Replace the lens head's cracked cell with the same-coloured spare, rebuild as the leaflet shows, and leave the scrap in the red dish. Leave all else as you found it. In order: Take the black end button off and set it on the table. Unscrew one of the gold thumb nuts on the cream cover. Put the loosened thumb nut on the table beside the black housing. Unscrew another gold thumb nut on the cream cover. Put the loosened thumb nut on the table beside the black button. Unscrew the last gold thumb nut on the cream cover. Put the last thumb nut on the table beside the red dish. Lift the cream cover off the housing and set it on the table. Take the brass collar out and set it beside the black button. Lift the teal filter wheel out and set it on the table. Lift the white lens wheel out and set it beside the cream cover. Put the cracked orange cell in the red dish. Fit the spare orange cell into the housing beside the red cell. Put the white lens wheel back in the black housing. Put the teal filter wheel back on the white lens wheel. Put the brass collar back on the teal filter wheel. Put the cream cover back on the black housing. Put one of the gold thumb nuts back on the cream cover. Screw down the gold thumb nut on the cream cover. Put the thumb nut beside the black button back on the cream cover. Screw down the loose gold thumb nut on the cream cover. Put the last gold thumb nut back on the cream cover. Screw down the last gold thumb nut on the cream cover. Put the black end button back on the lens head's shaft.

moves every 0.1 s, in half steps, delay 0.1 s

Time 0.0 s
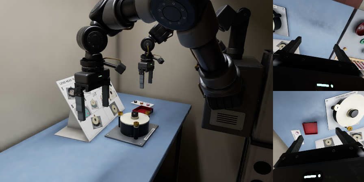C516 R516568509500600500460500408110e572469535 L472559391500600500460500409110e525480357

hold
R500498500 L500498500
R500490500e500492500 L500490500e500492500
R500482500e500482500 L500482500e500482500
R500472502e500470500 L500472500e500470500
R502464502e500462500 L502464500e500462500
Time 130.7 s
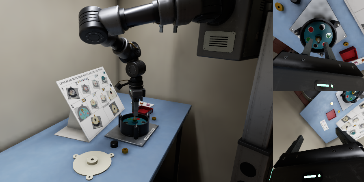C516 R546498547500600500425500433110e608399547 L502594469500600500480500598038e465494430

L499540498
L500528500
L500514500
hold
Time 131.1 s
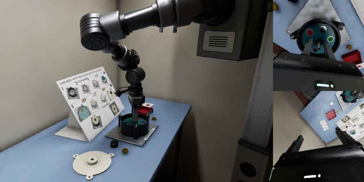C516 R546498547500600500425500433110e608399547 L502601469500600500480500598038e466499430

hold
hold
L500500500500500500462
hold
hold
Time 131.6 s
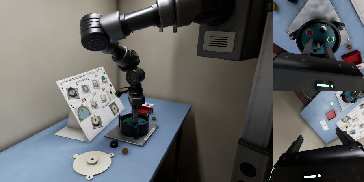C516 R546498547500600500425500433110e608399547 L502601469500600500480500598034e466499430

hold
hold
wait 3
L501480502
L501460502
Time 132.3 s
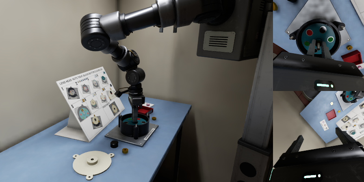C516 R546498547500600500425500433110e608399547 L502601469500600500480500598021e466500430

L500440500
L497436495e490452494
L481458485
L461492471
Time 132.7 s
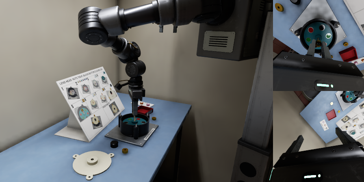C516 R546498547500600500425500433110e608399547 L502591469500600501480499598021e465493429

L439524454
L417544440
L406556431
L401560426
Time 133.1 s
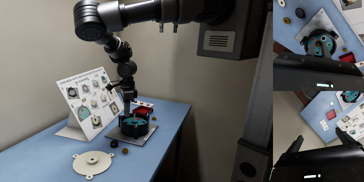C516 R546498547500600500425500433110e608399548 L491594461500600500480500598021e465491416

L403560430e513502440
L410560435
L434560454
L463560474
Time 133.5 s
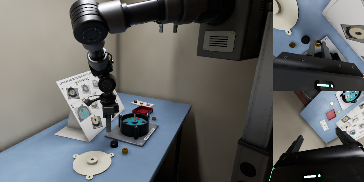C516 R546498547500600500425500433110e608399548 L471606447500600500480500598021e468492403

L486548492
L497532499
hold
L502504499500500500512
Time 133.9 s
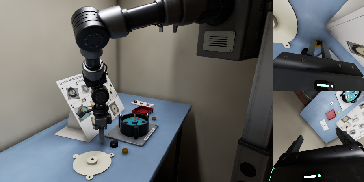C516 R546498547500600500425500433110e608399547 L466616443500600500480500598021e469497405

hold
hold
hold
hold
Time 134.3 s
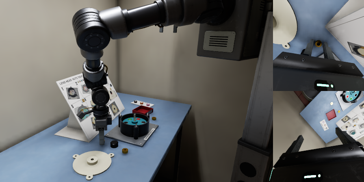C516 R546498547500600500425500433110e608399547 L466617443500600500480500598033e469498405

hold
L501482502
L505462504
L516438512
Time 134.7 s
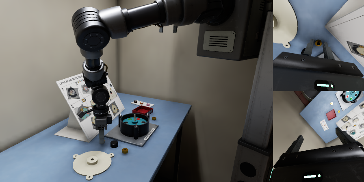C516 R546498547500600500425500433110e608399547 L466614443500600500480500598033e469497404

L534426525500500500514
L562428544e492474511
L586442562e486486542
L601452573e484498570
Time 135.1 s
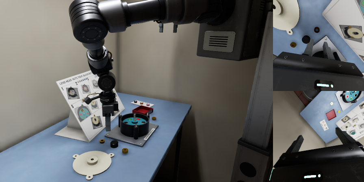C516 R546498547500600500425500433110e608399547 L475601449500600501480499598033e468491402

L604458578
L595464571
L583470560
L564478543
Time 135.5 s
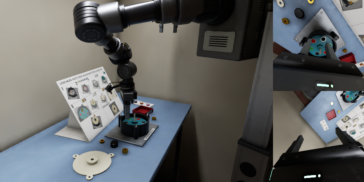C516 R546498547500600500425500433110e608399547 L496592465500600501480499598047e465492422

L543484529
L522492515
hold
hold
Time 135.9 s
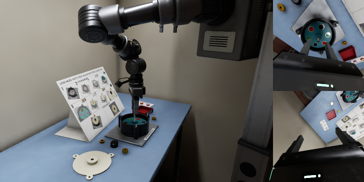C516 R546498547500600500425500433110e608399547 L502590469500600500480500598047e465493430

hold
hold
hold
L500514500
L499532498
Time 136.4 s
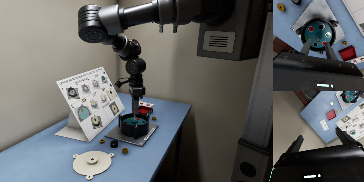C516 R546498547500600500425500433110e608399547 L502590469500600500480500598047e465493429

L501550497e505526502
L499556498
L500548500
L500534500
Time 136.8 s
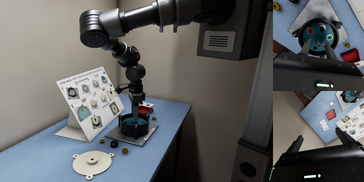C516 R546498547500600500425500433110e608399548 L502599469500600500480500598047e466498430

L500516500
L502506499
hold
hold
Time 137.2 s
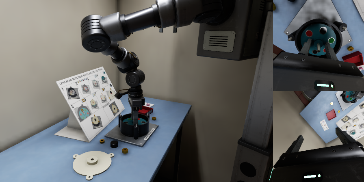C516 R546498547500600500425500433110e608399548 L502603469500600500480500598047e467501430

hold
L500500500500500500460
L500500500500500500460
L500500500500500500460
hold
L500500500500500500468
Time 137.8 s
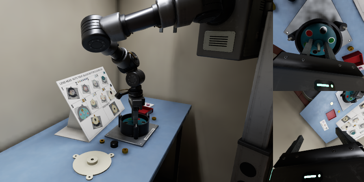C516 R546498547500600500425500433110e608399548 L502603469500600500480500598033e467501430

hold
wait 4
L500480500
L500456500
L501428502
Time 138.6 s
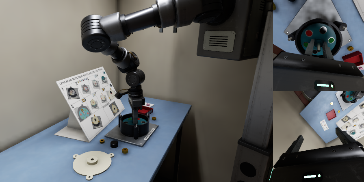C516 R546498547500600500425500433110e608399548 L502602469500600500480500598029e466500430

L504418503
L516434516
L530464538e499478566
L553494569
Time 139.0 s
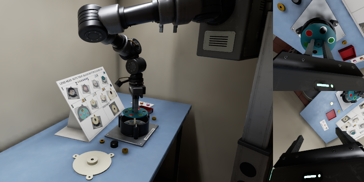C516 R546498547500600500425500433110e608399548 L503588470500600501480499598029e465492430

L569510594
L583520607
L589522613
L593524613
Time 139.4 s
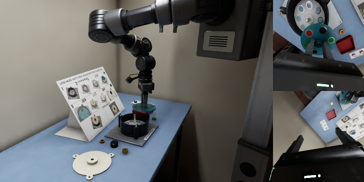C516 R546498547500600500425500433110e608399547 L515589487500600500480500598029e469495456

L591522612e580526632
L589524613e588522621
L586530608e590526604
L577550595e589540579
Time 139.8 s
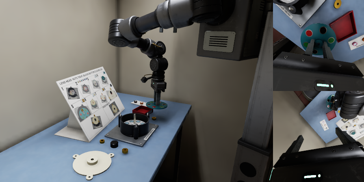C516 R546498547500600500425500433110e608399547 L533594509500600500480500598029e485501483

L559568575
L534576545
L516574521
L503558505
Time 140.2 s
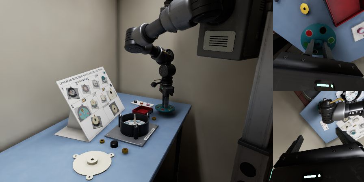C516 R546498547500600500425500433110e608399547 L547608526500600499480501598029e503512495

L498538501
L497518499
L499506498501500502512
hold
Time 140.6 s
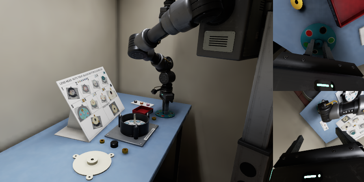C516 R546498547500600500425500433110e608399547 L547615526500600500480500598029e504515494

hold
hold
hold
L500500500
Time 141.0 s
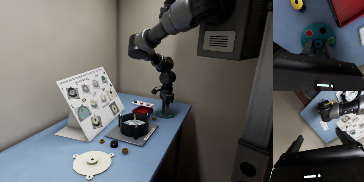C516 R546498547500600500425500433110e608399548 L547615526499600501480499598041e504515494

hold
hold
L500482500
L499460498
L492434489
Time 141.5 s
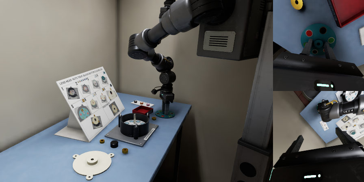C516 R546498547500600500425500433110e608399548 L547613526499600501480499598041e503513495

L480424472499500498506e457446492
L457430446
L438446420
L423464401
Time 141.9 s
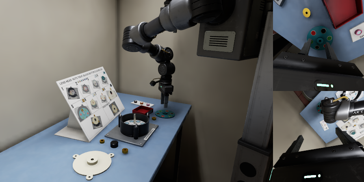C516 R546498547500600500425500433110e608399548 L543600521500600501480499598047e495506492

L414476392
L414484387
L415486389e428474380
L416484391
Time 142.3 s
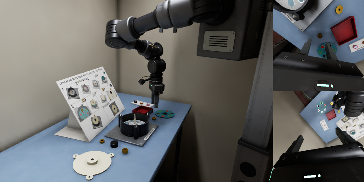C516 R546498547500600500425500433110e608399548 L526594500500600501480499598047e478501472

L418484394
L426486401
L434488413
L451490435
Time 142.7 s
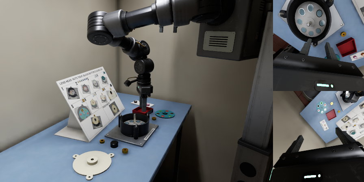C516 R546498547500600500425500433110e608399548 L510591479500600501480499598047e467495444

L466494459
L485496481
L494498494
hold
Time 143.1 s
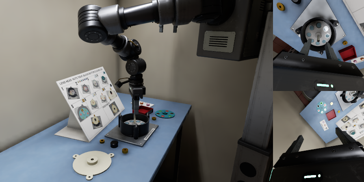C516 R546498547500600500425500433110e608399547 L502590469500600501480499598047e465493430

hold
hold
L500520500
L500540500e507522510
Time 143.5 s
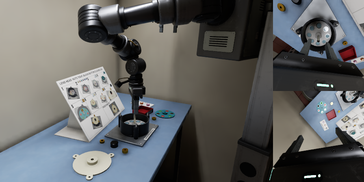C516 R546498547500600500425500433110e608399547 L502590469500600500480500598047e465493429

L500562500
L498572501
L500562500
L500542500
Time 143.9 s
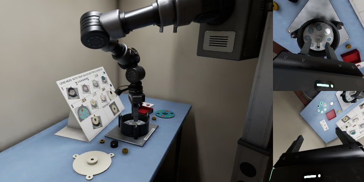C516 R546498547500600500425500433110e608399547 L502601469500600500480500598047e466499430

L500520500
L502508499
L503500501
hold
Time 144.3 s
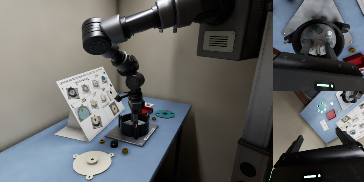C516 R546498547500600500425500433110e608399547 L502607469500600500480500598047e467503430

hold
L500500500500500500460
L500500500500500500460
L500498500500500500460
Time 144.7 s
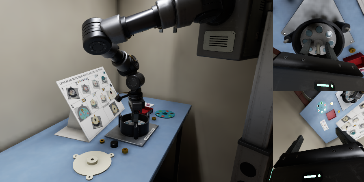C516 R546498547500600500425500433110e608399547 L502607469500600500480500598044e467503430

L500498500500500500470
hold
hold
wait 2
L500480500
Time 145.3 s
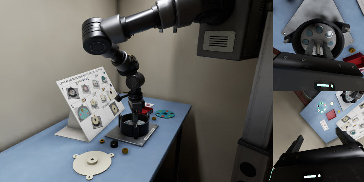C516 R546498547500600500425500433110e608399547 L502607469500600500480500598029e467503430

L500458500
L501430502
L500412500e487442500
L495414496e488442495
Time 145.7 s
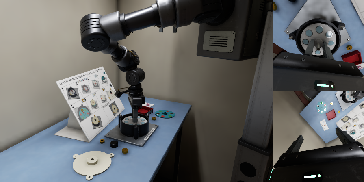C516 R546498547500600500425500433110e608399547 L502599469500600501480499598029e466498430

L485434485e490448478
L464470467
L439502447
L417524427
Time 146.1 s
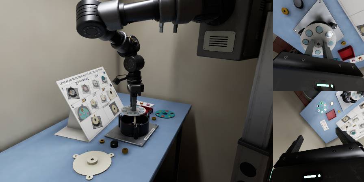C516 R546498547500600500425500433110e608399547 L499586466500600500480500598029e464488424

L401532415
L397532410
L395532411
L395532411e523488429
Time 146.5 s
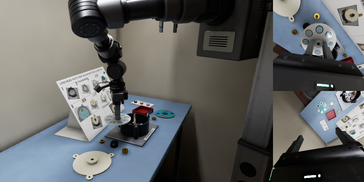C516 R546498546500600500425500433110e608399548 L478593448501600500480500598029e469487397

L393532412e518490449
L389532417
L388532420
L383534422
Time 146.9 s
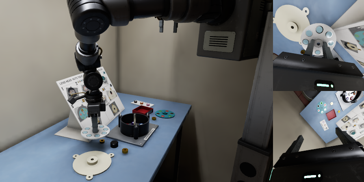C516 R546498547500600500425500433110e608399548 L459599433501600501480500598029e471486391

L382532430
L384530438
L391530445
L418536462499500503500
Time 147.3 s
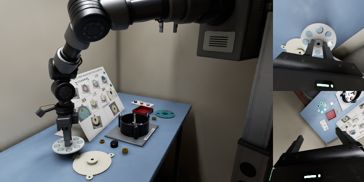C516 R546498547500600500425500433110e608399547 L432606417501600501480499598029e470493397

L447540478
L475538491
L492530498
L503516501
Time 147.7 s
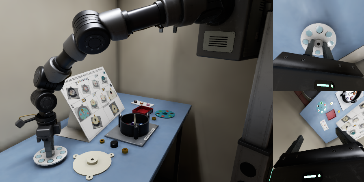C516 R546498547500600500425500433110e608399547 L422613412500600501480499598029e469500405

L503506501500500500512
L503500501
hold
hold
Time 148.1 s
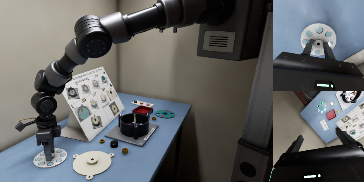C516 R546498547500600500425500433110e608399547 L422615412500600501480499598041e470502406

hold
hold
L500480500
L504460503
L515436510e495432462
